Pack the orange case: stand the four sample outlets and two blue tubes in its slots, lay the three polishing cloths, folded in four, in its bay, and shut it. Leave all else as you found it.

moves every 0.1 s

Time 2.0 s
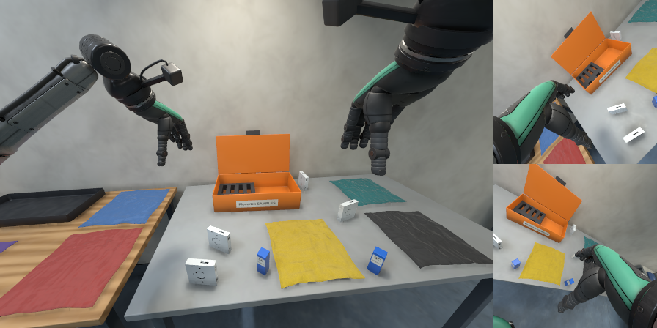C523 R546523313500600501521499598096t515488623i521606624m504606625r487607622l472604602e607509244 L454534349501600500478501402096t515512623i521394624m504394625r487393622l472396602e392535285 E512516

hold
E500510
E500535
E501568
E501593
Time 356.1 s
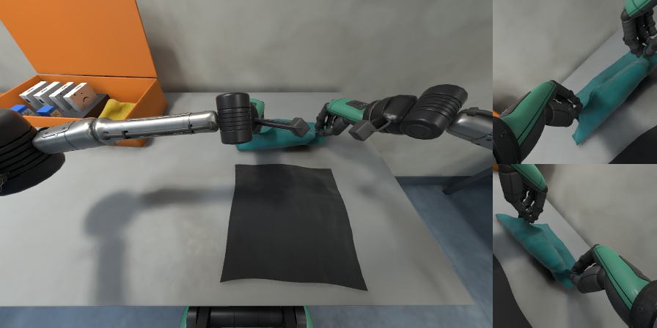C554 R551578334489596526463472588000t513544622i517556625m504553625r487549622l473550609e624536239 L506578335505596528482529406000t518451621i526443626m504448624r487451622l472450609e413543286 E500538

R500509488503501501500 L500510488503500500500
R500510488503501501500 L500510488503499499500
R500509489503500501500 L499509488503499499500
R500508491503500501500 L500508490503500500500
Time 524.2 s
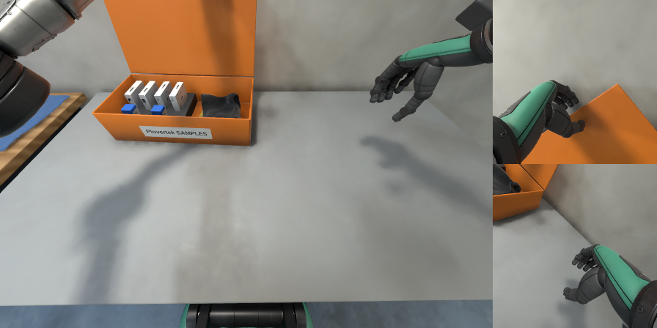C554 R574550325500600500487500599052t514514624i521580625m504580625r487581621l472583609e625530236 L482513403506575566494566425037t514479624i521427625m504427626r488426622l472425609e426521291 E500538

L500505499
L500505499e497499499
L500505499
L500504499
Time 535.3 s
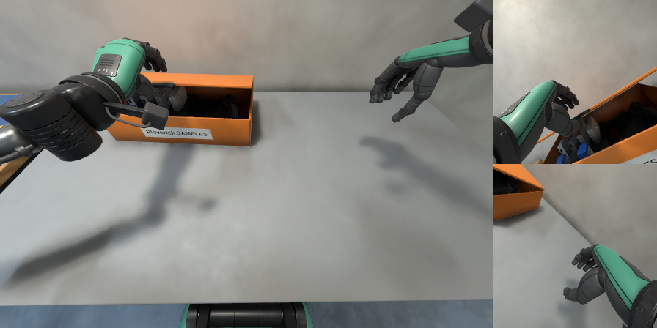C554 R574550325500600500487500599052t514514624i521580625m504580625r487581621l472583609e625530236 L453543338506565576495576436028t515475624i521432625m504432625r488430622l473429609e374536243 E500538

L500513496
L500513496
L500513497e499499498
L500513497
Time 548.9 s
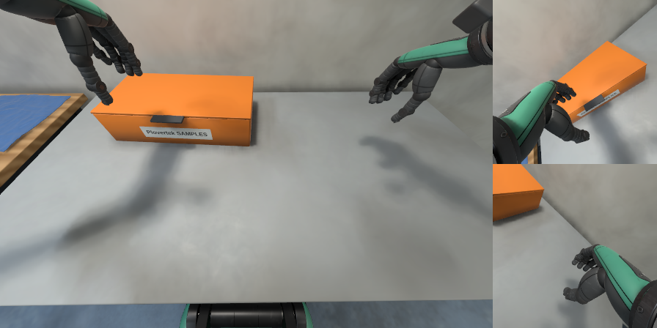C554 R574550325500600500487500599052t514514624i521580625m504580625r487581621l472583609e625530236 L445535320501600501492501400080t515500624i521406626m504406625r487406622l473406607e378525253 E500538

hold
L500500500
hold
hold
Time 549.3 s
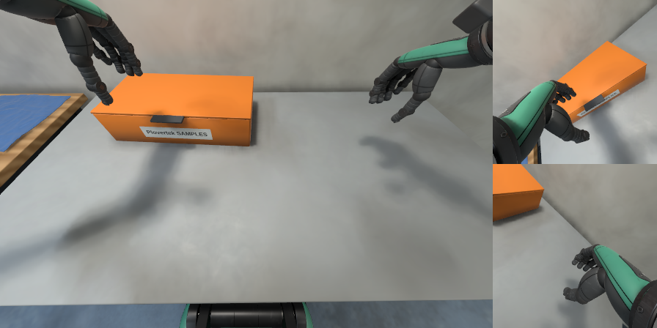C554 R574550325500600500487500599052t514514624i521580625m504580625r487581621l472583609e625530236 L445535320501600501492501400080t515500624i521406626m504406625r487406622l473406607e378525253 E500538

hold
hold
hold
hold
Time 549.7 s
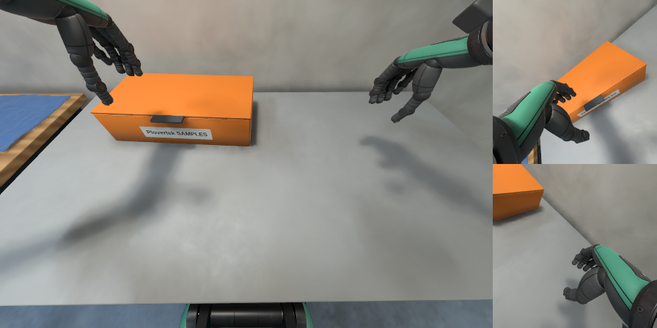C554 R574550325500600500487500599052t514514624i521580625m504580625r487581621l472583609e625530236 L445535320501600501492501400080t515500624i521406626m504406625r487406622l473406607e378525253 E500538

done
